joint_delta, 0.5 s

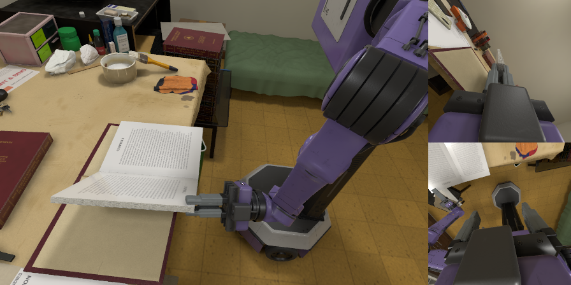R joints 116 6 102 77 60 139 -155, 420 56 494, 0 0 -100, 0 -100 0, 94. L joints 96 56 1 104 -90 127 -6, 444 485 134, 97 21 14, 3 -64 77, 12. Torso joints 797. Camera 415 745 595, 0 -70 -72, -99 -8 9

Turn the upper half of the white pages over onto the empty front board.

R499502501503500500501500 L409464527411637383846520
